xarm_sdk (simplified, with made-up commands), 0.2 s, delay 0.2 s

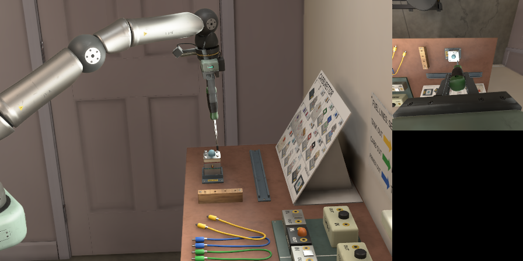R 749 -42 255, 6 0 -100, 50 86 3, 32. Base. Camera -308 -1557 845, 51 78 -35, 82 -56 -5
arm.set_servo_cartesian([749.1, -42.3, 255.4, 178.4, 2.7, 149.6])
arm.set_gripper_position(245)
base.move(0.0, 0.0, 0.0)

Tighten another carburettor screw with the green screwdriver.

arm.set_servo_cartesian([749.0, -44.0, 254.8, 181.3, 2.5, 204.4])
arm.set_gripper_position(201)
base.move(0.1, 0.0, 0.0)
